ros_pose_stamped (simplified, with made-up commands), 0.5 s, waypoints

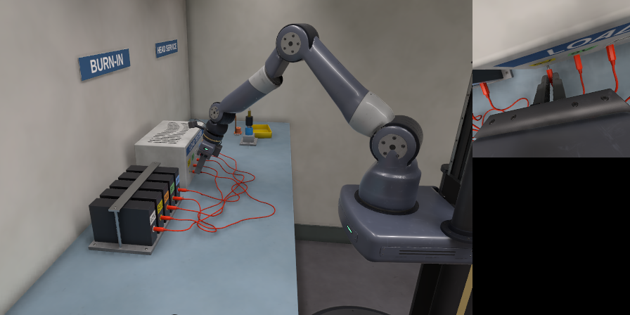R 611 -271 62, 39 -4 -92, -10 -100 0, 9. Camera 446 864 557, 3 -93 -37, -100 -3 1
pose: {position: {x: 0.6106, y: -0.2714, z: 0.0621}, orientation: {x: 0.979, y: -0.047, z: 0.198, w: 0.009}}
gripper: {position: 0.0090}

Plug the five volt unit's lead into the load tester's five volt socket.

pose: {position: {x: 0.6253, y: -0.2729, z: 0.0630}, orientation: {x: 0.979, y: -0.051, z: 0.199, w: 0.010}}
gripper: {position: 0.0000}
